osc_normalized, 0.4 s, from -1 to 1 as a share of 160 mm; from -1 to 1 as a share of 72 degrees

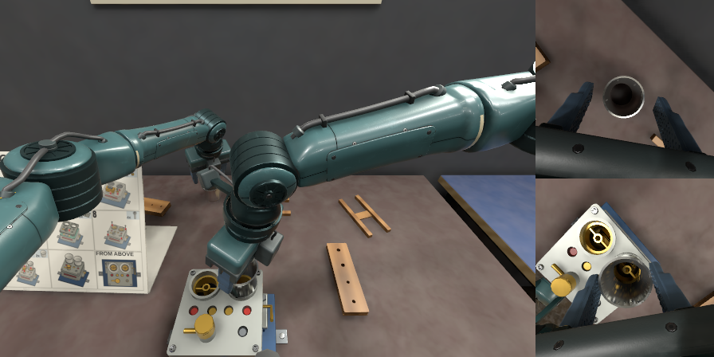R 338 45 173, 10 19 -98, 87 -49 0, 57. L 697 174 92, 35 20 -91, 50 -86 0, 72. Base. Head 0 37. Camera 116 0 516, 80 0 -60, 0 -100 0

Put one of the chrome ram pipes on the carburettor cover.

[-0.001, -0.003, 0.002, 0.000, 0.000, 0.000, -0.31, 0.000, 0.000, 0.000, 0.000, 0.000, 0.000, -0.30, 0.000, 0.000, 0.000, 0.000, 0.000]
